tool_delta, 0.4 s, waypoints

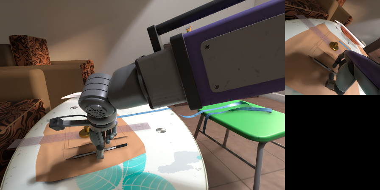R -128 282 377, 0 100 0, -31 0 95, 3, tips 18 31 104, 18 64 105, 7 35 84, -8 29 74, -18 31 66. Camera 733, -1 29 96, 100 2 0

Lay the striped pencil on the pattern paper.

R500499452500500500501t500501500i499500500m499501502r500502503l500501504
